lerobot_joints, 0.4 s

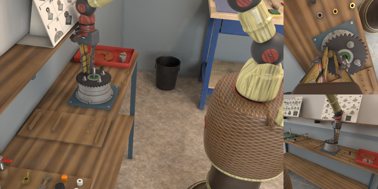R joints 7 37 23 65 2 57 105, 722 -46 123, -1 0 -100, -92 39 1, 16. Torso joints 246. Base. Camera 373 1166 800, 7 -84 -54, -99 -12 6
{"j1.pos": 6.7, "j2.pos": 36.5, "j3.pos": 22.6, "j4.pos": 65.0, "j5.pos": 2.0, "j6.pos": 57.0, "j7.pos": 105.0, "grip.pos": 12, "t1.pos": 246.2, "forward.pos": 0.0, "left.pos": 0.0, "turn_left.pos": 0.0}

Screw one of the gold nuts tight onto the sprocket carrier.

{"j1.pos": 6.6, "j2.pos": 36.2, "j3.pos": 22.8, "j4.pos": 65.3, "j5.pos": 1.9, "j6.pos": 56.7, "j7.pos": 86.8, "grip.pos": 24, "t1.pos": 246.2, "forward.pos": 0.0, "left.pos": 0.0, "turn_left.pos": 0.0}
